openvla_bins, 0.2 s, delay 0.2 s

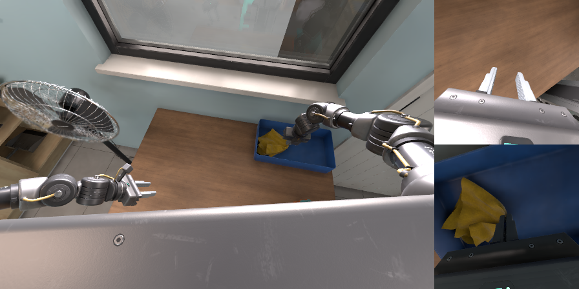R 374 -11 910, 3 36 93, 98 17 -9, 2. L -273 181 709, 51 19 84, 62 59 -51, 41. Base. Camera 854, 0 -48 -88

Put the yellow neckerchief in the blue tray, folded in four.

137 132 131 126 129 130 2 128 128 128 128 128 128 96 128 128 128
